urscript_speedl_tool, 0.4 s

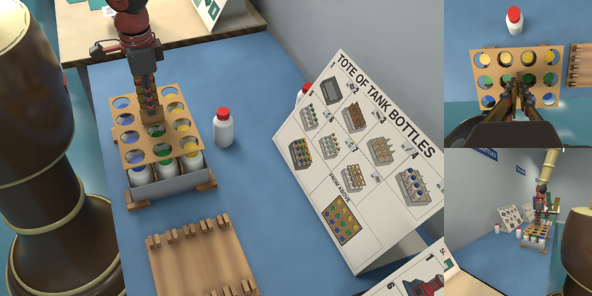R -169 590 654, 1 100 0, 33 0 -94, 5. Base. Camera 777, 0 75 66, 100 0 0

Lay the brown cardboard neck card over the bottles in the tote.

speedl(in_tool([0.003, -0.002, 0.014, -0.02, -0.01, 0.02]), a=5)
rq_move(254)
set_base([0.000, 0.000, 0.000])
